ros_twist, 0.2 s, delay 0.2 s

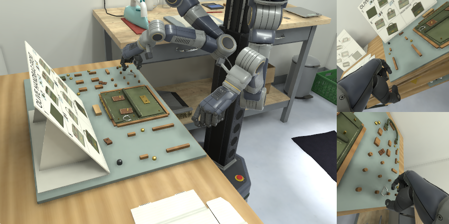R 297 -272 48, -28 -29 -91, 71 -70 0, 26, tips 15 18 124, 15 75 125, 6 44 74, -10 40 66, -22 39 60. L 420 275 77, 0 0 -100, -97 26 0, 23, tips 17 -21 106, 17 -73 108, 6 -44 74, -10 -40 66, -21 -39 60. Base. Camera 1077 735 640, -60 -58 -55, -72 70 4

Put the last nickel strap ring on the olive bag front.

right_twist: {linear: {x: 0.009, y: 0.000, z: -0.031}, angular: {x: 0.00, y: 0.01, z: -0.07}}
right_gripper: {position: 0.026}
right_thumb: {thumb_x: 0.000, thumb_y: 0.000, thumb_z: 0.000}
right_index: {index_x: 0.000, index_y: 0.000, index_z: 0.000}
right_middle: {middle_x: 0.000, middle_y: 0.000, middle_z: 0.000}
right_ring: {ring_x: 0.000, ring_y: 0.000, ring_z: 0.000}
right_little: {little_x: 0.000, little_y: 0.000, little_z: 0.000}
left_twist: {linear: {x: 0.000, y: 0.000, z: 0.000}, angular: {x: 0.00, y: 0.00, z: 0.00}}
left_gripper: {position: 0.023}
left_thumb: {thumb_x: 0.000, thumb_y: 0.000, thumb_z: 0.000}
left_index: {index_x: 0.000, index_y: 0.000, index_z: 0.000}
left_middle: {middle_x: 0.000, middle_y: 0.000, middle_z: 0.000}
left_ring: {ring_x: 0.000, ring_y: 0.000, ring_z: 0.000}
left_little: {little_x: 0.000, little_y: 0.000, little_z: 0.000}
cmd_vel: {linear: {x: 0.000, y: 0.000}, angular: {z: 0.00}}
